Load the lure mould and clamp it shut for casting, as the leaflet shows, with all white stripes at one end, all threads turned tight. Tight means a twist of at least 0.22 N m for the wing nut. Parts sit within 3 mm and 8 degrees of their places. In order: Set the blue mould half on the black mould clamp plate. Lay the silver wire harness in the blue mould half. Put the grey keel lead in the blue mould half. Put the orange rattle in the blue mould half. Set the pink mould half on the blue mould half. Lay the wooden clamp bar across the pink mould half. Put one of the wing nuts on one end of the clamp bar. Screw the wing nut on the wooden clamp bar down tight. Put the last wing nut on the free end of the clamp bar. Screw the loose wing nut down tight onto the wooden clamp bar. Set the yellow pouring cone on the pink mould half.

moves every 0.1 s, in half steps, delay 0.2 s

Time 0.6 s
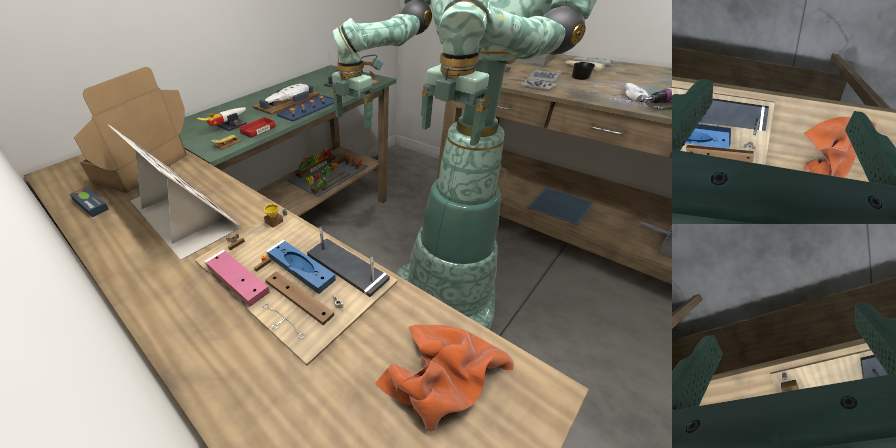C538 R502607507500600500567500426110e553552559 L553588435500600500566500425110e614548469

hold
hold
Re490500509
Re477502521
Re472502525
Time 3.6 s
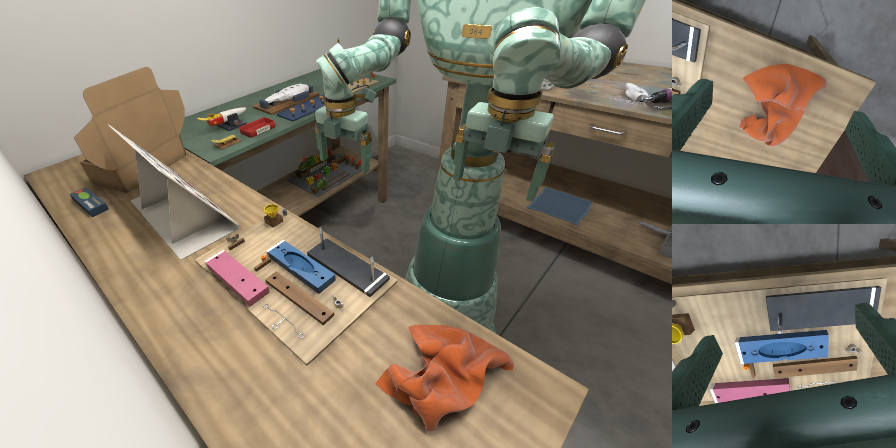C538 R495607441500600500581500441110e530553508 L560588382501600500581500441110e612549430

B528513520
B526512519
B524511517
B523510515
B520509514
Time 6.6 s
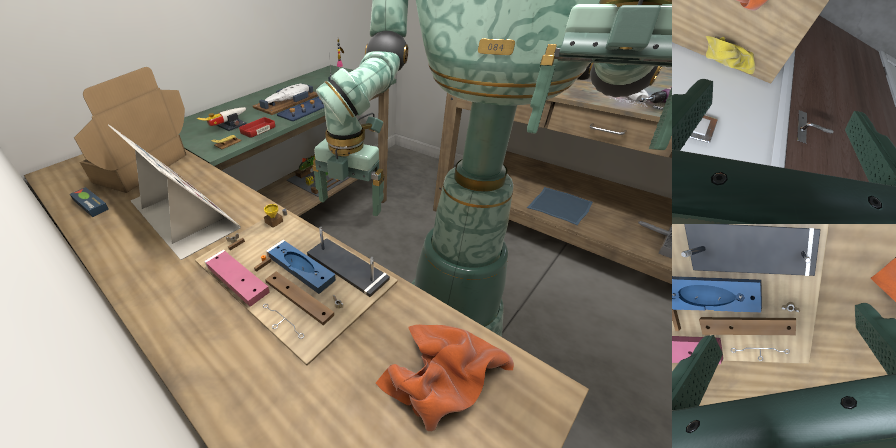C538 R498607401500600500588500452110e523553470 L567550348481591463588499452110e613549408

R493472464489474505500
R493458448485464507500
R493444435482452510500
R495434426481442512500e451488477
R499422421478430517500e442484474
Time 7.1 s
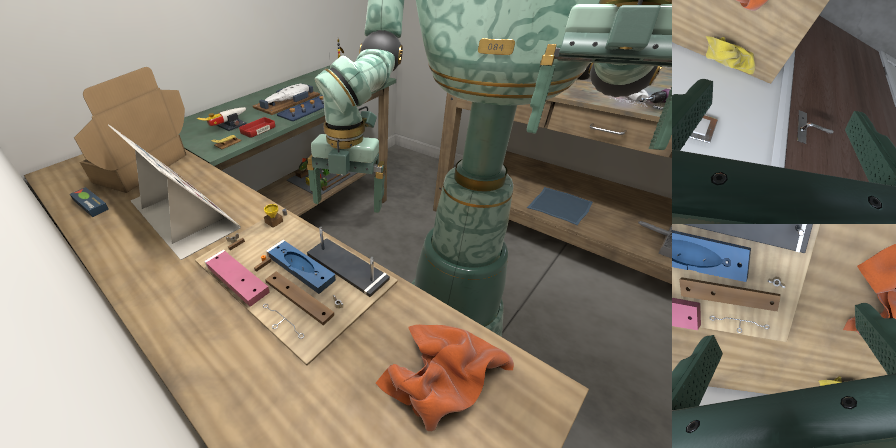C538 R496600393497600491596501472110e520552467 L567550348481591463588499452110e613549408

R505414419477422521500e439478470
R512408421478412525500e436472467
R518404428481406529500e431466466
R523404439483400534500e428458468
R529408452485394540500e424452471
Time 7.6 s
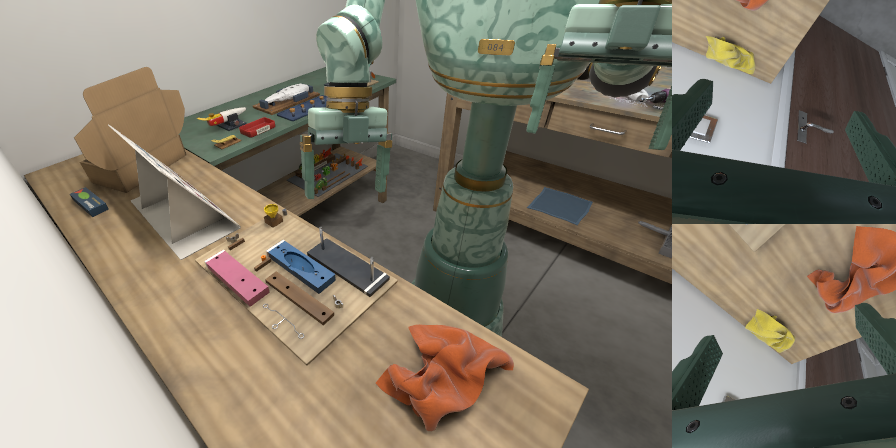C538 R497579372492595469590520539110e505548460 L567550348481591463588499452110e613549408

R531416465489390545500e421444474
R532428482494388550500e422438476
R529440498499388552500e423430479
R525454513503388551500e425426487
R514466527509390552500e427420495
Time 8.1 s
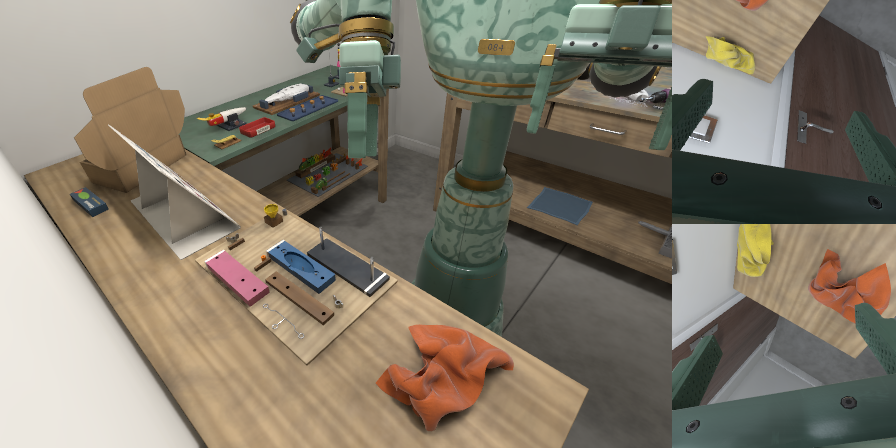C538 R505557362494589454507546588110e486534452 L567550348481591463588499452110e613549408

R504478543513392550500e433418499
R493488554517396549500e437416506
R484496563522400544500e440416516
R476500572524406539500e448416520
R469502578527414534500e454424528
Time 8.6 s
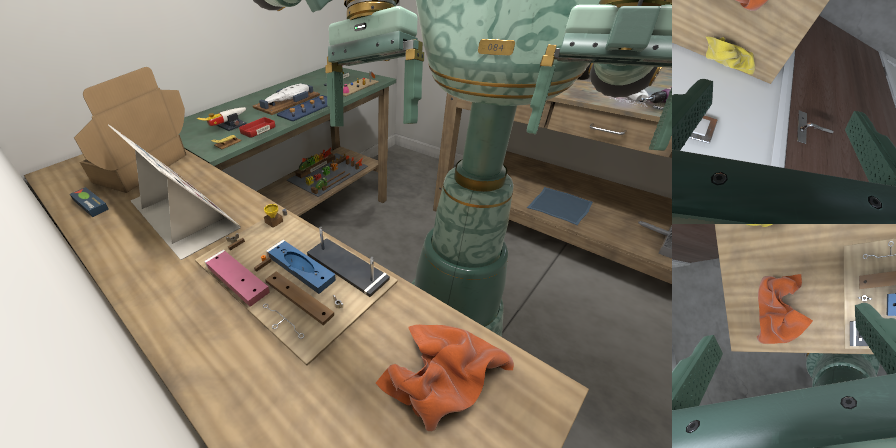C538 R506551372495591459416518551110e468514451 L567550348481591463588499452110e613549408

R466504581527420527500e462428532
R466504581527426521500e467430535
R468504583527434515500e472438538
R472502580526440511500e477444536
R474500575525448505500e482452537
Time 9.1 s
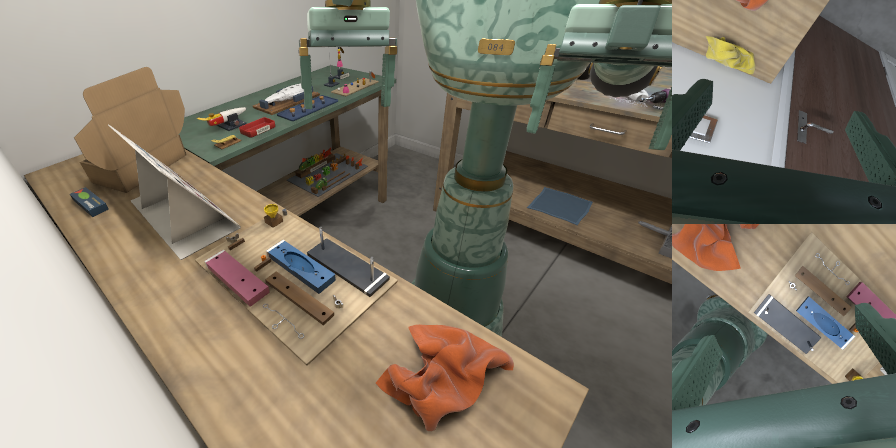C538 R498551392494597478403489480110e456494459 L567550348481591463588499452110e613549408

R479498569521454502500e486458536
R485498561518460499500e489464533
R491498553514468498500e494474527
R494498543511474497500e496480522
R496498535510480497500e497484518
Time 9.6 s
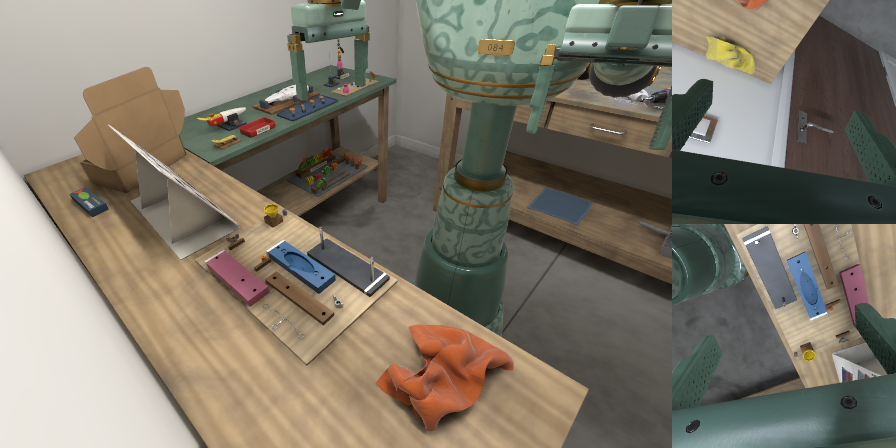C538 R493552410497600494421494440110e452482469 L567550348481591463588499452110e613549408

R497498524508486498500e497486511
R498498513504492499500
R500500506
hold
hold
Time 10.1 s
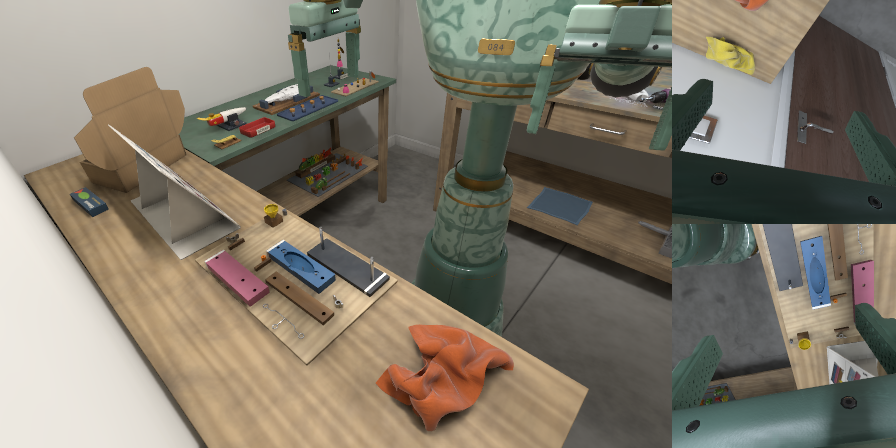C538 R492551417500600500430499429110e451479473 L568550348481591463588499452110e613549408

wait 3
R500502500 L500504500
R500508500e501514502 L500510500e504510499
R502516499e501528502 L500518500e500520500
R500524500e499536502 L502524499e496528501
R500532500e499542502 L500530500e498534501
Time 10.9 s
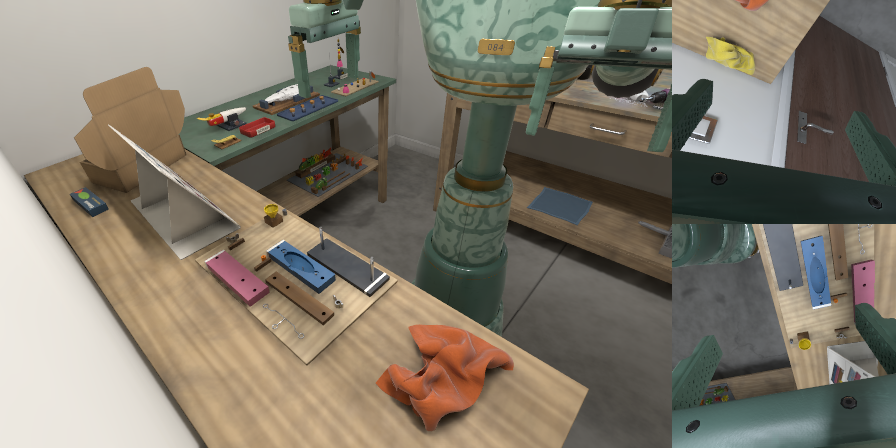C538 R492552417500600500430500429110e451480473 L567551348481591463588499452110e614550407

R500540500e501548502 L501538502e502540499
R501546502e501552502 L501546502e506544500
R501552502e501554502 L500552500e514546498
R500550500e501552502 L500550500e512544498
R502542499e501548502 L500542500e506542498
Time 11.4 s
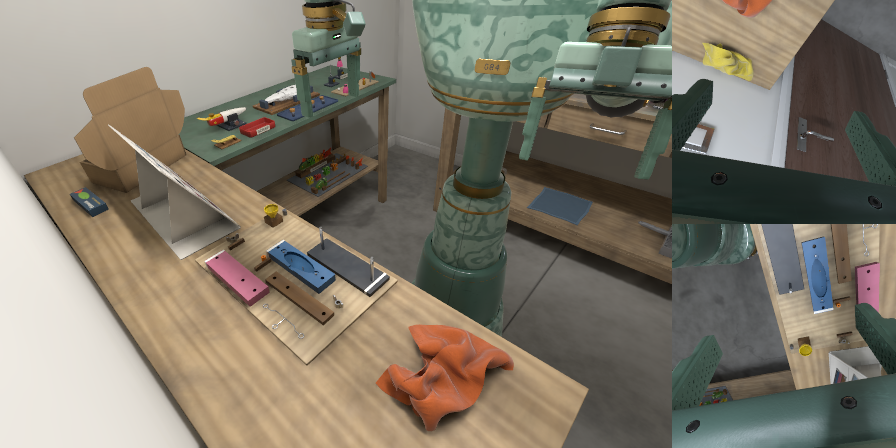C538 R492562417500600500430500429110e451491474 L567560348481591463588499452110e614559407

R502538499e501546502 L500538500e500542500
R501540502e501546502 L500540500e500542500
R500538500e499544502 L501538502e497542503
R500540500e501544502 L502540501e501542502
R500540500e501544502 L502540499e500542500
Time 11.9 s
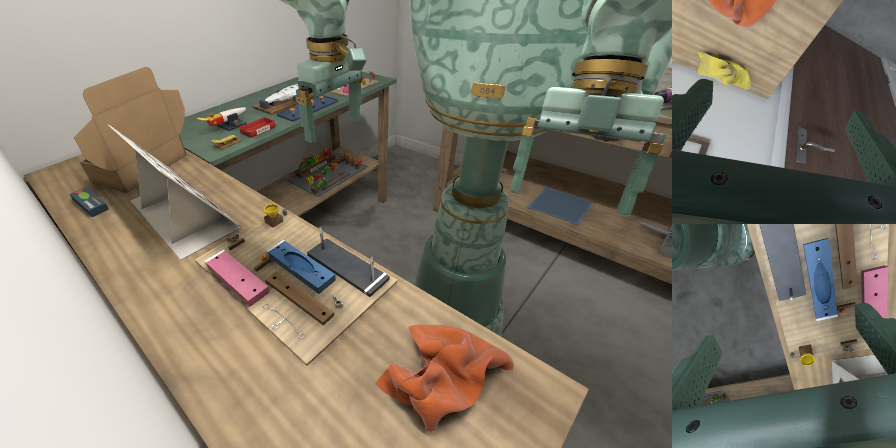C538 R492574417500600500430500429110e451504474 L567572348481591463588499452110e616570407

R500540500e499544502 L500540500e498542501
R501542502e500546500 L500540500e500542500
R501542502e500546500 L500540500e500542500
R500540500e500544500 L500540500e500542500
R502538499e500544500 L501540502e498542501
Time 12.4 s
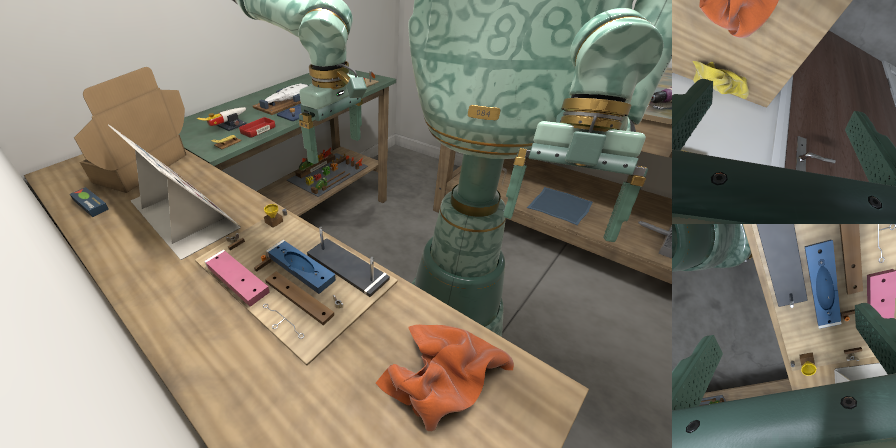C538 R492584417500600500430500429110e451516474 L567583348480591463588499452110e616581407

R500540500e498544501 L501540502e499544502
R501540502e498546501 L500540500e497544503
R500540500e498544501 L500540500e496542501
R502540499e498544501 L500540500e498542501
R502540499e498544501 L500540500e498542501
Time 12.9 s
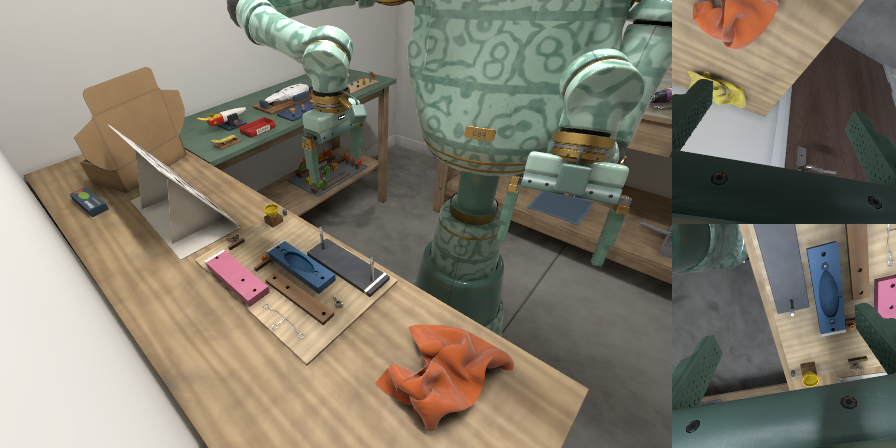C538 R492595417499600500430500429110e451528475 L567594348480591463588499452110e615592407

R501542502e498546501 L500544500e502544499
R501542502502500499500e498546501 L501542502e498544501
R500542500e498548501 L502542501e500544500
R500540500e498546501 L500540500e499542498
R500542500e498544501 L500542500e503544495
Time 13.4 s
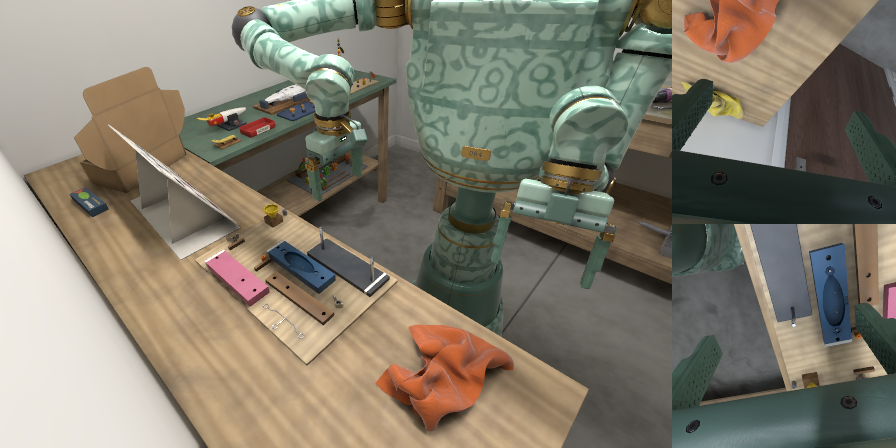C538 R492606417500600500430500429110e450539474 L567605348481591463588499452110e615603407

R502542499e498546501 L500542500e503544495
R502542499e498546501 L502542499e501544498
R500540500e498544501 L502540499e498544499
R500540500e496546501 L502540499e496544501
R500540500e498546501 L500540500e496544501
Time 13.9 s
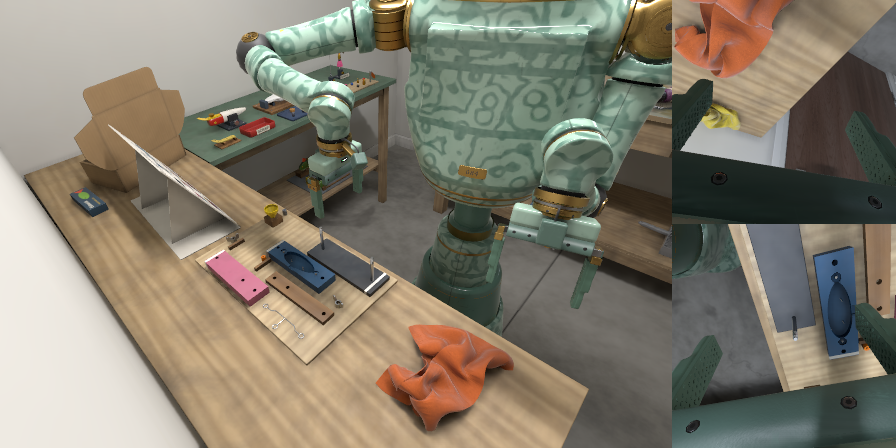C538 R492617417500600501430500429110e450552474 L567616348480591463588499452110e615615406

R501540502e496546501 L501540502e496544501
R501540502e496546501 L501542502e496544501
R502542499e496548501 L500542500e499544498
R500540500e496546499 L500540500e500544494
R500534500e496544499 L500532500e487544500
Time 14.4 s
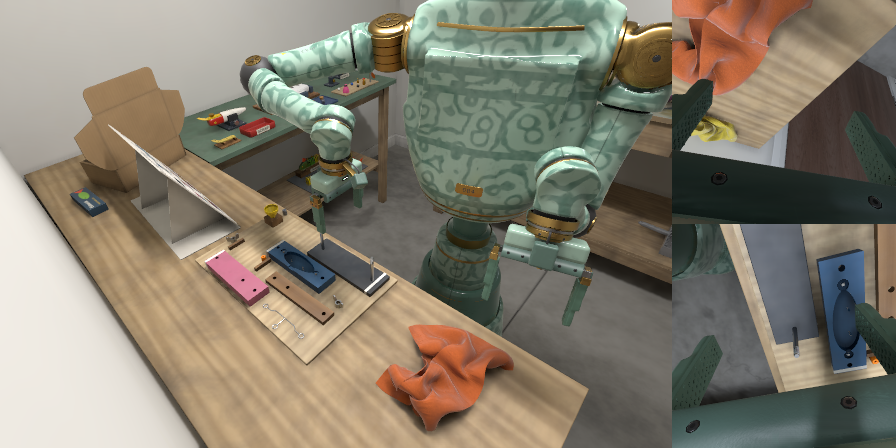C538 R492628417500600501430500429110e449564474 L568627348480591463588499452110e615626406

R500524500e496538501 L500526500e478538504
R502516501e498528501 L501516502e485524505
R501510502498500501500e499516502 L501508502e496512501
Le502504499
hold
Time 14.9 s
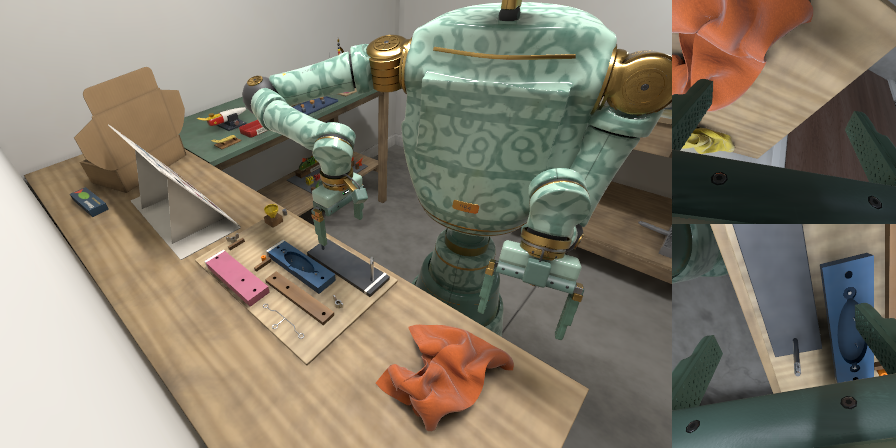C538 R492636417500600501430500429110e448574473 L567634348480591463588499452110e612636406

hold
hold
R498500499500512500466
R494500500500528500500
R485502498500550500500
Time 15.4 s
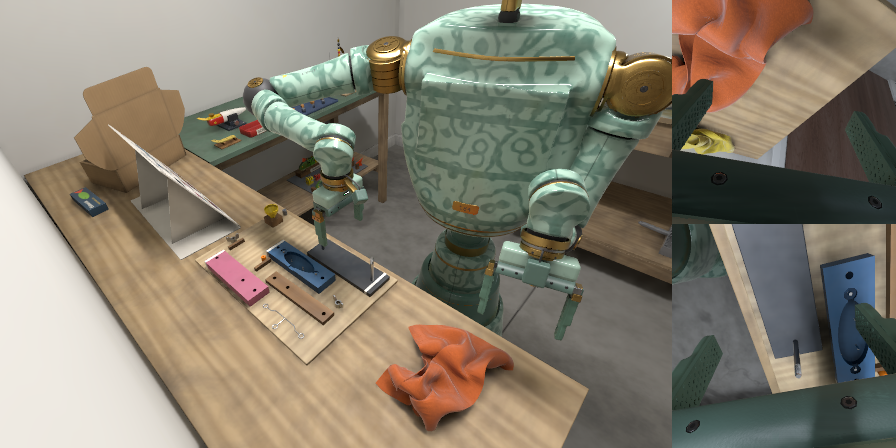C538 R492636417500600500429500429110e448575474 L567635348480591463588499452110e612636406

R479504498500570500500
R475506499500584500500
R475504499500588500500
R474504497502590499500
R474504497502590499500
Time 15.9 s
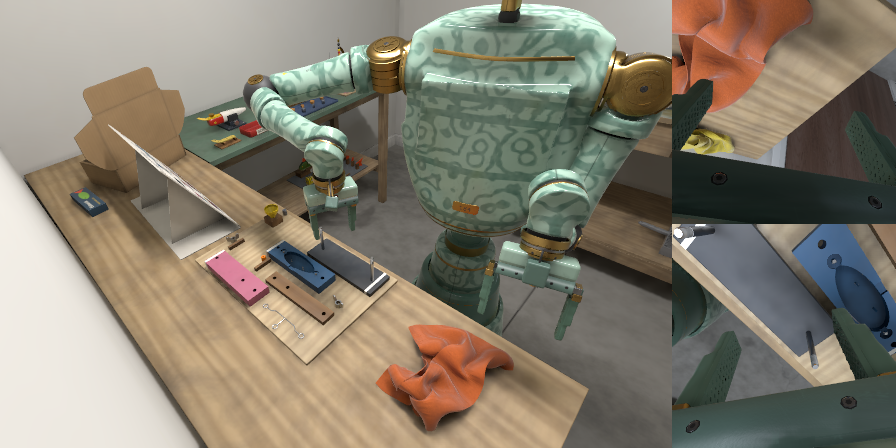C538 R487637417500600500402500479076e448574476 L567635348480591463588499452110e612636406

R474504497501592502500
R475504499501592502500
R475504499501590502500
R474504497500590500500
R474504497500590500500
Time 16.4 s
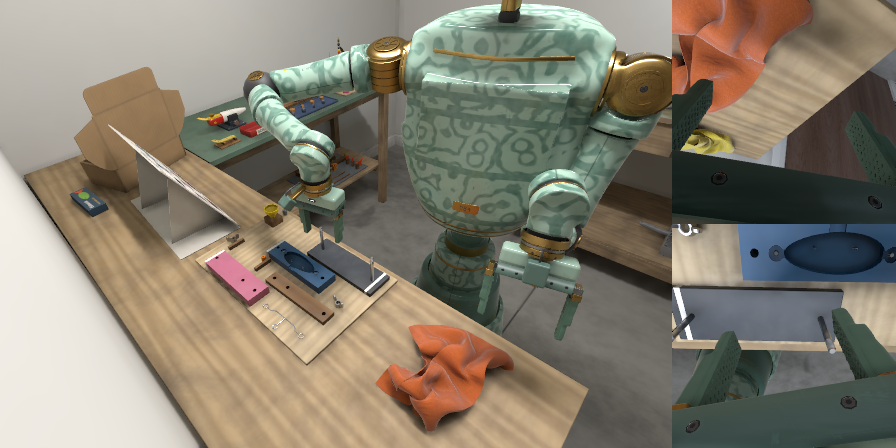C538 R480638416500600500418500557076e448572479 L567635348480591463588499452110e612636406

R472504498501590502500
R475504499501592502500
R475504499500592500500
R475504499500590500500e499490504
R472504498501590502500
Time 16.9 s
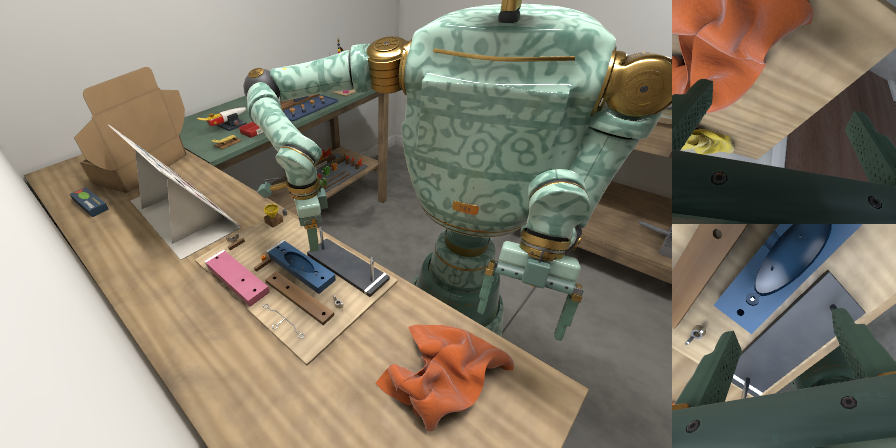C538 R473639415500600500487500599076e448571481 L567635348480591463588499452110e612636406

R476504497501586502500
R479506498500576500500
R485518500500558500500
R490530501500540500500
R494534500500522500500
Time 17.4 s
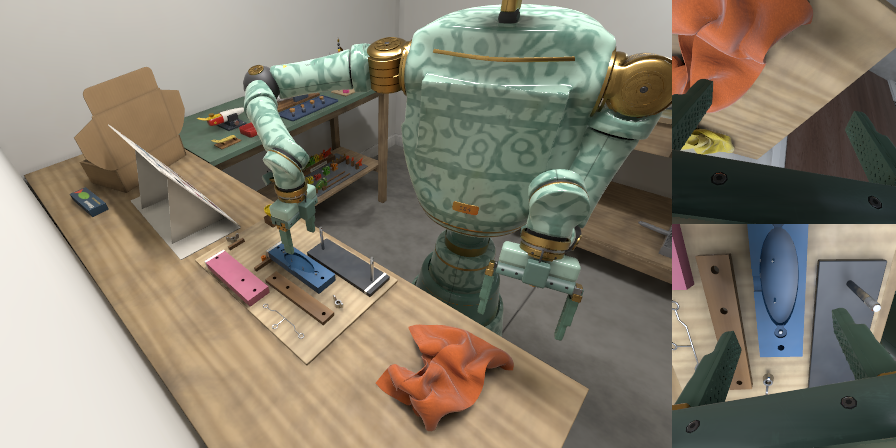C538 R467641415500600500558500582076e447570483 L567635348480591463588499452110e611636406

R498528499500512500500
R500514500
hold
hold
R500500500500500500500
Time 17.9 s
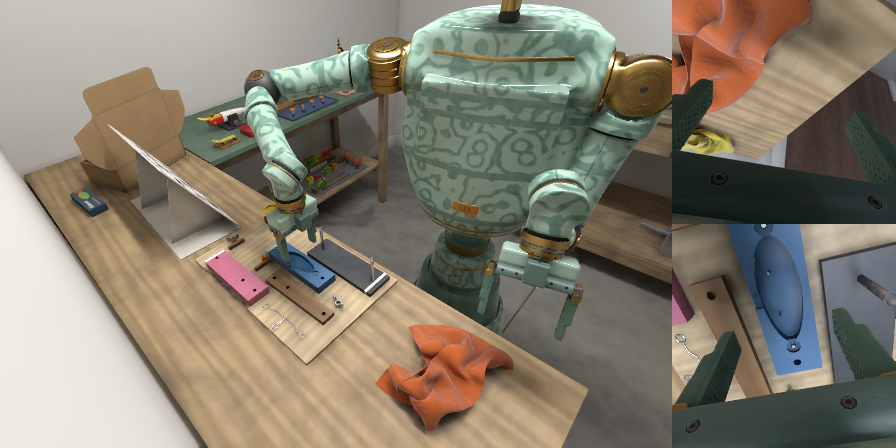C538 R465647415500600500570500572076e448572482 L567635348480591463588499452110e611636406

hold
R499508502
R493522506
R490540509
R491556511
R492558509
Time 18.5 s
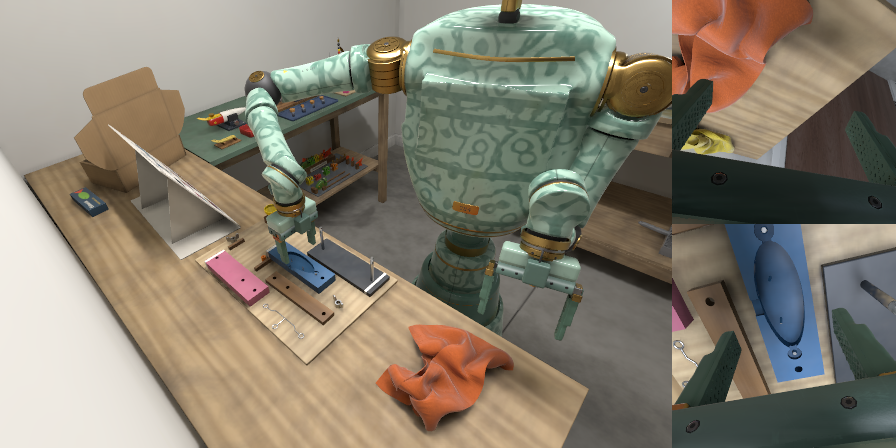C538 R464651416500600500570500572076e448573482 L567635348480591463588499452110e611636406

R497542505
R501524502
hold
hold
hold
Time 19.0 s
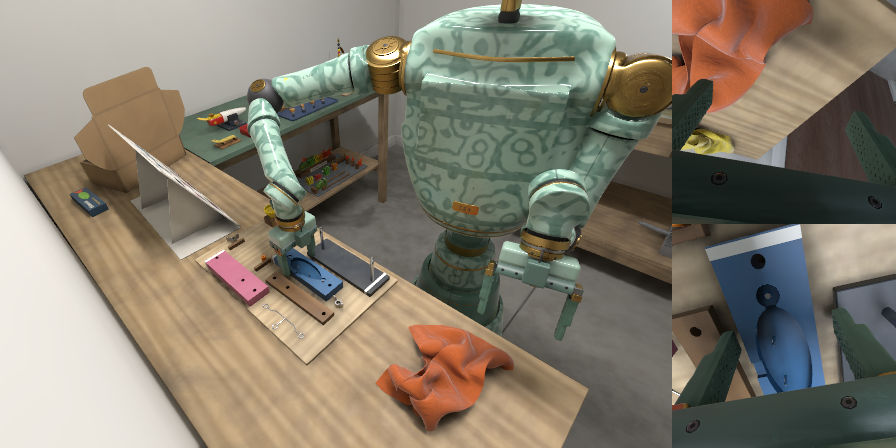C538 R463662417500600500570500572076e449577481 L567635348480591463588499452110e611636406

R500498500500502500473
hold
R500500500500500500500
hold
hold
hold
